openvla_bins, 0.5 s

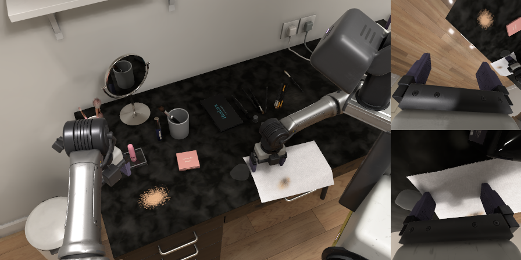R 254 119 1254, 2 63 78, 97 -20 14, 94. L -201 124 799, 2 63 78, 60 -63 49, 94. Base. Camera 1809, -2 -63 -78

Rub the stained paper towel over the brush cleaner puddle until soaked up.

117 130 127 128 128 128 254 128 128 128 128 128 128 255 128 128 128
